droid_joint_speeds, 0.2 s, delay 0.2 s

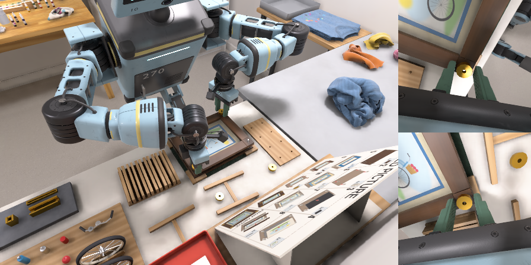R joints 127 26 -99 94 95 -84 -14, 528 -101 57, -1 0 -100, 99 -16 -1, 33. L joints 122 37 -92 133 89 -89 15, 359 120 57, 0 0 -100, -99 -17 0, 33. Torso joints 341. Base. Camera 904 -303 706, -57 33 -75, 52 86 -1

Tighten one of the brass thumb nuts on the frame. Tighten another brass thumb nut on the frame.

[-0.01, -0.01, 0.00, -0.02, 0.01, -0.01, -2.13, 0.70, -0.04, 0.00, 0.03, 0.00, -0.02, -0.03, 2.08, 0.70, 0.003, 0.000, 0.000, 0.00]
